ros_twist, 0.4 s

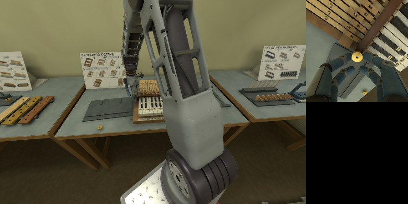R 826 -65 100, -2 7 -100, -100 -9 1, 24, tips 18 -19 147, 18 21 147, -18 14 145, -18 -14 145. Base. Head -35 43. Camera 289 142 542, 60 -42 -68, -58 -82 0

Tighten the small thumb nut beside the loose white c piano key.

twist: {linear: {x: -0.030, y: -0.016, z: 0.000}, angular: {x: 0.02, y: -0.01, z: 1.98}}
gripper: {position: 0.033}
thumb: {thumb_x: 0.000, thumb_y: -0.012, thumb_z: -0.002}
index: {index_x: 0.000, index_y: 0.012, index_z: -0.002}
middle: {middle_x: 0.000, middle_y: 0.014, middle_z: 0.001}
ring: {ring_x: 0.000, ring_y: -0.013, ring_z: 0.001}
cmd_vel: {linear: {x: 0.000, y: 0.000}, angular: {z: 0.000}}
head: {pan: 0.00, tilt: 0.00}
